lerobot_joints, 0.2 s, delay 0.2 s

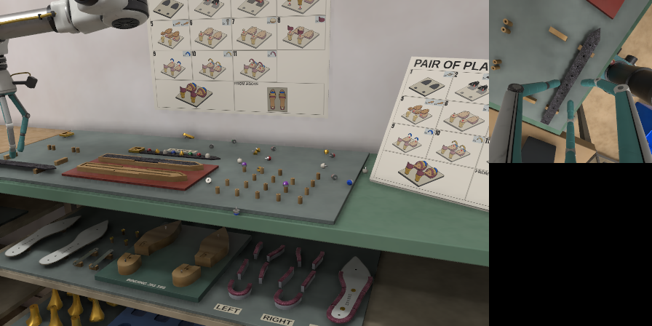R joints 77 10 -104 119 71 -83 -68, 358 120 58, 0 0 -100, -100 1 0, 50, tips 0 -32 199, 27 16 200, -27 15 200. Torso joints 432. Base. Camera -452 -863 361, 88 37 -30, 38 -93 -3
{"j1.pos": 77.2, "j2.pos": 10.5, "j3.pos": -103.8, "j4.pos": 119.1, "j5.pos": 70.6, "j6.pos": -82.6, "j7.pos": -67.8, "grip.pos": 29, "thumb_x.pos": 0.0, "thumb_y.pos": -31.5, "thumb_z.pos": 199.3, "index_x.pos": 27.4, "index_y.pos": 15.8, "index_z.pos": 199.6, "middle_x.pos": -26.8, "middle_y.pos": 15.4, "middle_z.pos": 199.5, "t1.pos": 431.9, "forward.pos": 0.0, "left.pos": 0.0, "turn_left.pos": 0.0}

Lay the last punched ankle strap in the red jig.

{"j1.pos": 76.2, "j2.pos": 10.1, "j3.pos": -104.8, "j4.pos": 117.9, "j5.pos": 69.2, "j6.pos": -81.8, "j7.pos": -68.2, "grip.pos": 29, "thumb_x.pos": 0.0, "thumb_y.pos": -31.3, "thumb_z.pos": 199.2, "index_x.pos": 27.5, "index_y.pos": 15.9, "index_z.pos": 199.5, "middle_x.pos": -27.0, "middle_y.pos": 15.4, "middle_z.pos": 199.5, "t1.pos": 431.8, "forward.pos": 0.0, "left.pos": 0.2, "turn_left.pos": 0.0}
